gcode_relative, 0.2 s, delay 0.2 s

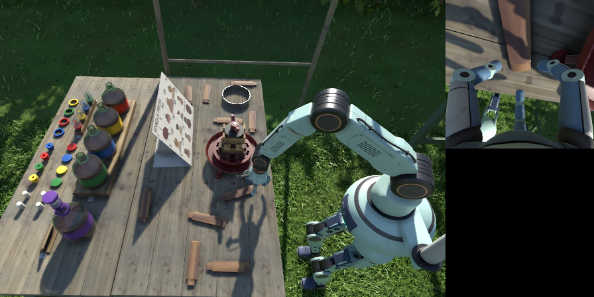R 447 -149 39, -1 -3 -100, -23 -97 3, 70, tips 0 -43 147, 37 21 147, -37 22 147. Base. Camera 602 507 1165, 0 -61 -79, -100 -4 3

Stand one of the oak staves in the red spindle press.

G91 G1 X0.0 Y0.0 Z0.0 A0.0 B0.0 C0.0 S69.8
